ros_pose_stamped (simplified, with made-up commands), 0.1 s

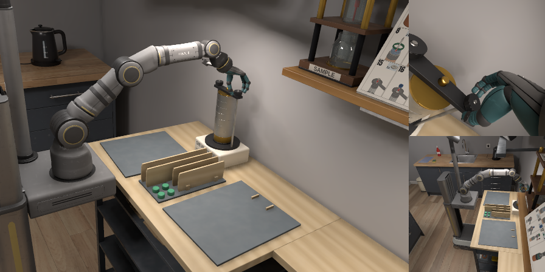R 694 -71 1167, 13 -15 -98, 97 -16 16, 38, tips 12 13 104, 20 64 105, 5 64 105. Base. Camera -255 -1155 1663, 54 72 -44, 82 -56 8
pose: {position: {x: 0.6938, y: -0.0709, z: 1.1670}, orientation: {x: 0.762, y: 0.639, z: 0.003, w: 0.102}}
gripper: {position: 0.0385}
thumb: {thumb_x: 0.0121, thumb_y: 0.0129, thumb_z: 0.1041}
index: {index_x: 0.0201, index_y: 0.0637, index_z: 0.1048}
middle: {middle_x: 0.0052, middle_y: 0.0642, middle_z: 0.1047}
base: {forward: 0.0000, left: 0.0000, turn_left: 0.000}

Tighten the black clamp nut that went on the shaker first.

pose: {position: {x: 0.6946, y: -0.0717, z: 1.1686}, orientation: {x: 0.605, y: 0.791, z: 0.009, w: 0.092}}
gripper: {position: 0.0376}
thumb: {thumb_x: 0.0120, thumb_y: 0.0138, thumb_z: 0.1041}
index: {index_x: 0.0201, index_y: 0.0642, index_z: 0.1048}
middle: {middle_x: 0.0052, middle_y: 0.0638, middle_z: 0.1052}
base: {forward: 0.0000, left: -0.0001, turn_left: 0.000}
